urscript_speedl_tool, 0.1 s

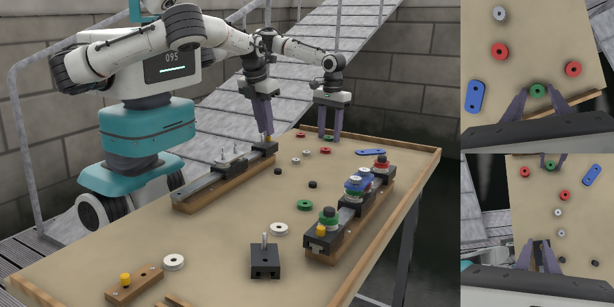R 106 365 1203, 20 97 17, 64 0 -77, 24. L 346 449 1385, 0 100 0, -63 0 77, 56. Base. Camera 463, 0 34 94, 100 1 0

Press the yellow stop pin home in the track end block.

speedl(in_tool([-0.025, -0.003, 0.052, 0.00, 0.00, 0.00]), a=5) # right
rq_move(206) # right
speedl(in_tool([0.000, 0.000, 0.000, 0.00, 0.00, 0.00]), a=5) # left
rq_move(144) # left
set_base([0.000, 0.000, 0.00])
